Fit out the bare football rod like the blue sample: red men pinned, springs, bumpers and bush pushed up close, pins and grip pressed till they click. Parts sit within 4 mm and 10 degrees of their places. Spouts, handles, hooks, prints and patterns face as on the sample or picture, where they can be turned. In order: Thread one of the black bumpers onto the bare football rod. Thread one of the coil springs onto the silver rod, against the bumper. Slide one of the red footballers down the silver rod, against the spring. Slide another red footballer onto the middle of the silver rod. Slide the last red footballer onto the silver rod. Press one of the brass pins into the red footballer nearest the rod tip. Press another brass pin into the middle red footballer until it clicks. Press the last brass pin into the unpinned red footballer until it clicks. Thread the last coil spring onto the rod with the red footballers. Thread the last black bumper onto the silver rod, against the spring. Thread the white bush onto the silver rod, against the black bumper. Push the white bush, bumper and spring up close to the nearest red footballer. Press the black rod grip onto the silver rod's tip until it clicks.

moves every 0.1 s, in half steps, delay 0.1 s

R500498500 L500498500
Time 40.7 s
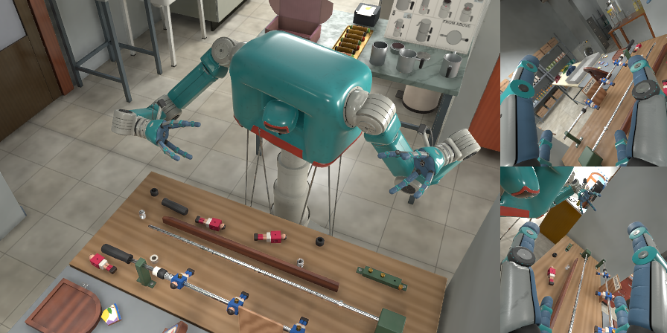C545 R450724503594507467466508406126t500427623i572500623m500572623r428500623e419756581 L597714456411507455454490588126t500573623i573500623m500427623r427500623e632774512

R501492502 L501492502
R501478502e502484499 L501480502e495486491
R501462502e504466499 L501464502e489472487
R500452500e503456497 L500452500e494460485
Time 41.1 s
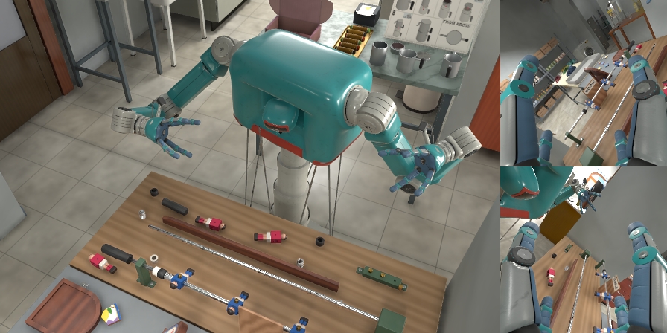C545 R450718503594507467466508406126t500427623i572500623m500572623r428500623e419752580 L596708456411507455454490588126t500573623i573500623m500427623r427500623e631771510

R500450500e501456497 L500448500e501458485
R502452499e501458497 L502450499e499458487
R503454501e502458499 L503454501e497460493
R501456502e502460499 L501456502e493462494
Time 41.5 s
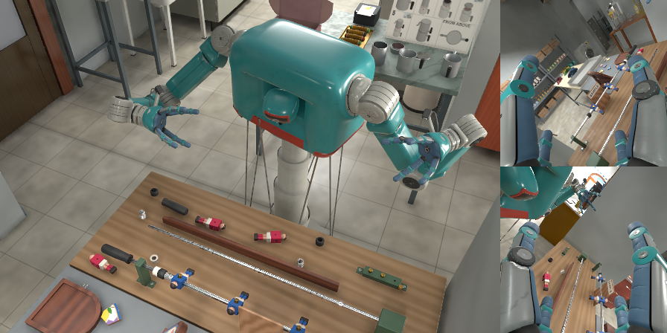C545 R450708503594507467466508406126t500427623i572500623m500572623r428500623e420742580 L597698456411507455454490588126t500573623i573500623m500427623r427500623e631761507

R501460502e503460501 L500460500e492464495
R500470500e505464502 L500468500e485470499
R500484500e505480502 Le483484500
hold
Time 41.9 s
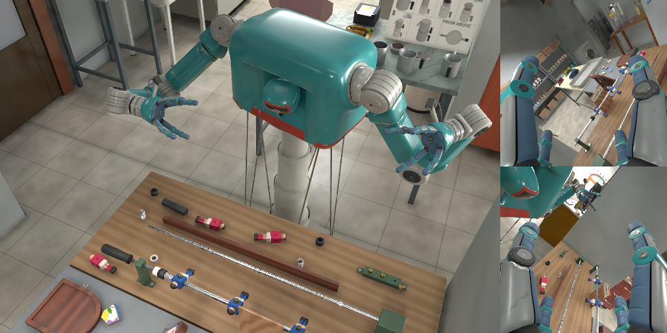C545 R450703503594507467466508406126t500427623i572500623m500572623r428500623e420735580 L597693456411507455454490588126t500573623i573500623m500427623r427500623e628755506

hold
hold
hold
hold
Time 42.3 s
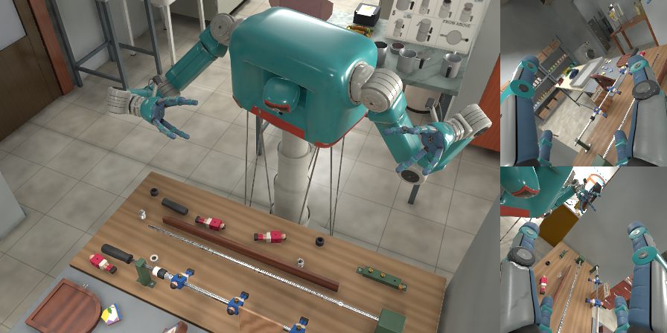C545 R450703503594507467466508406126t500427623i572500623m500572623r428500623e421735580 L597693456411507455454490588126t500573623i573500623m500427623r427500623e628755506

B500500503
B500500510
B500500521
R503496501 L503496503 B500500532
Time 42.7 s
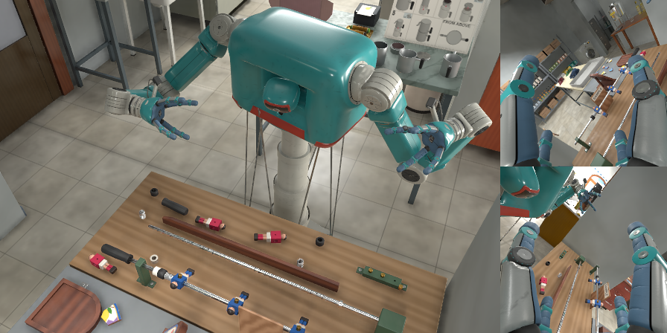C545 R452703500595507470470508405126t500427623i572500623m500572623r428500623e420735577 L600693459413507451451490587126t500573623i573500623m500427623r427500623e630755509

B500501539
B500502547
B500503555
R502498499 B500503561
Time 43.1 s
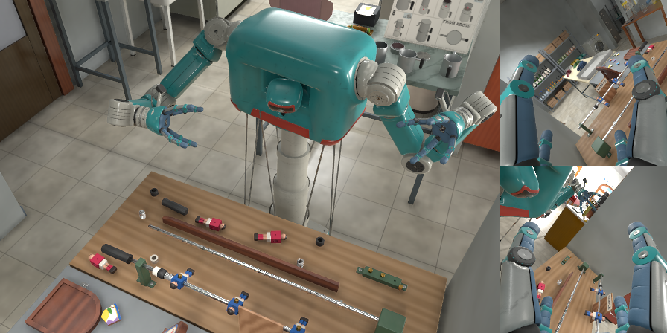C545 R460703490598507482481508402126t500427623i572500623m500572623r428500623e418735562 L611693468419507441441490580126t500573623i573500623m500427623r427500623e635755522

L502498502 B500505566
B500506571
B500507576
B500509579
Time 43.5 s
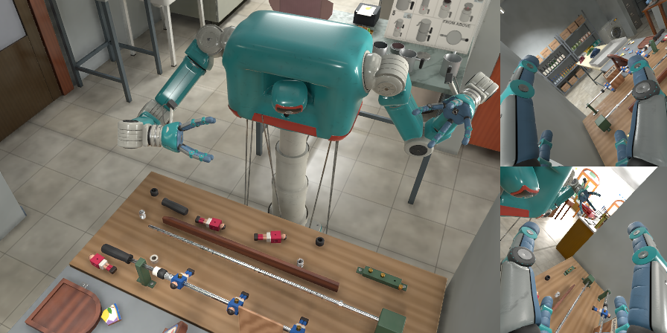C545 R474703476600507502502508400126t500427623i572500623m500572623r428500623e419735538 L628693485433507426426490566126t500573623i573500623m500427623r427500623e640755543

R500498500 B500510581
B500512580
B501514581
B501515579
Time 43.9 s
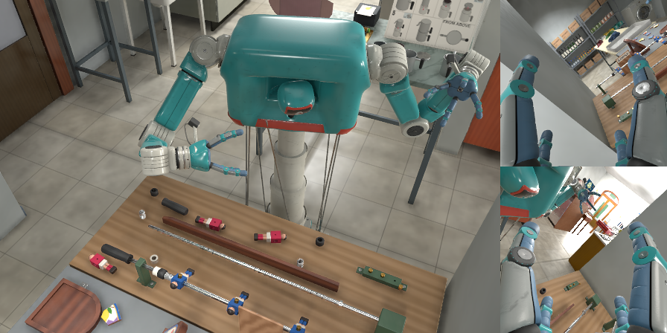C545 R498703463595507529529508405126t500427623i572500623m500572623r428500623e427735510 L643693513456507411411490544126t500573623i573500623m500427623r427500623e639755568

B501517576
B502518574
B503520572
B503521565
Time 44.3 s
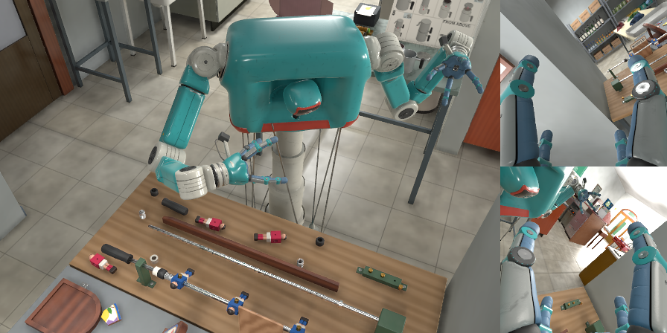C545 R517703457588507547547508412126t500427623i572500623m500572623r428500623e439735487 L649693535474507404404490525126t500573623i573500623m500427623r427500623e634755592

B503522556
B503523548
B504525540
B503525531
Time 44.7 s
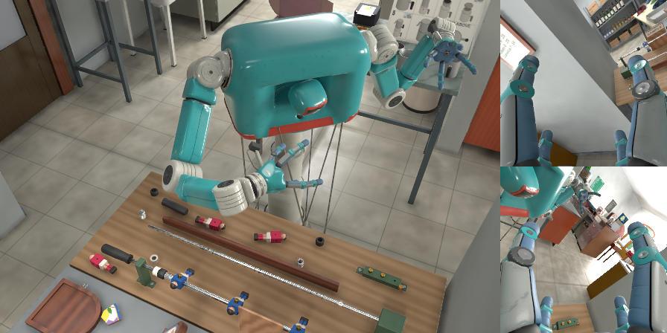C545 R535703454578507562562508422126t500427623i572500623m500572623r428500623e452735471 L651693554492507401401490508126t500573623i573500623m500427623r427500623e627755606

R500498500 L501498498 B502526522
B501526517
R496496505 B501527512
L500498503
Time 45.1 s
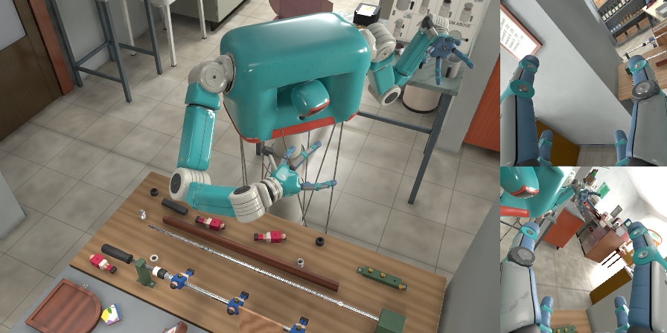C545 R538703454576507565564508424126t500427623i572500623m500572623r428500623e456735467 L651693557495507400401490505126t500573623i573500623m500427623r427500623e624755610

L500498500
hold
hold
hold
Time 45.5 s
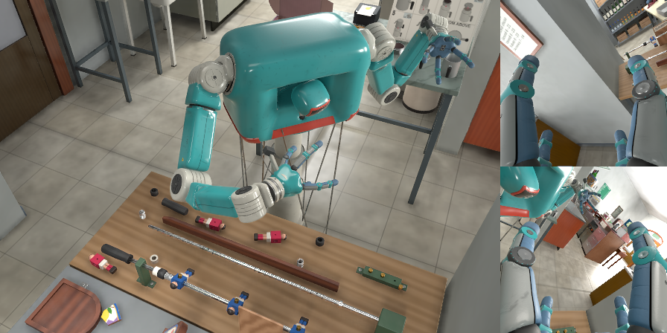C545 R538703454576507565565508424126t500427623i572500623m500572623r428500623e456735466 L651693557495507400401490504126t500573623i573500623m500427623r427500623e624755610

B500500500 E498500
E485501
E461503
E430506
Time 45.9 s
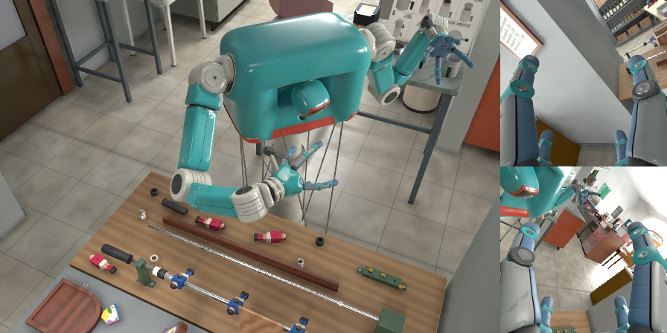C545 R538703454576507565565508424126t500427623i572500623m500572623r428500623e456735466 L651693557495507400401490504126t500573623i573500623m500427623r427500623e624755610

E399508
E373510
E355512
E348512
